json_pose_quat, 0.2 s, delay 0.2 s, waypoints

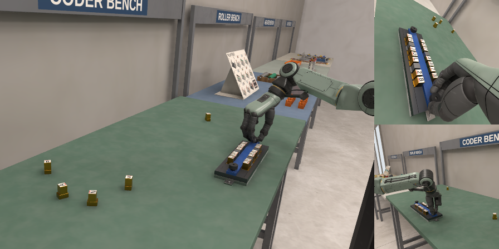R 162 -439 912, 0 0 -100, 97 -23 0, 18, tips 19 39 148, 31 75 149, 8 76 150, -13 49 72. Base. Camera 1103 350 1323, -59 -75 -31, -80 59 9
{"arm": {"position": [0.162, -0.439, 0.912], "rotation": [0.001, -0.784, -0.621, 0.000], "gripper": 0.018, "thumb": [0.019, 0.039, 0.148], "index": [0.031, 0.075, 0.149], "middle": [0.008, 0.076, 0.150], "ring": [-0.013, 0.049, 0.072]}, "base": [0.000, 0.000, 0.000]}

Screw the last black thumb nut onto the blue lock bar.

{"arm": {"position": [0.162, -0.440, 0.913], "rotation": [-0.002, -0.922, -0.388, 0.003], "gripper": 0.003, "thumb": [0.020, 0.049, 0.145], "index": [0.030, 0.070, 0.148], "middle": [0.007, 0.069, 0.147], "ring": [-0.013, 0.050, 0.068]}, "base": [0.000, 0.000, 0.001]}
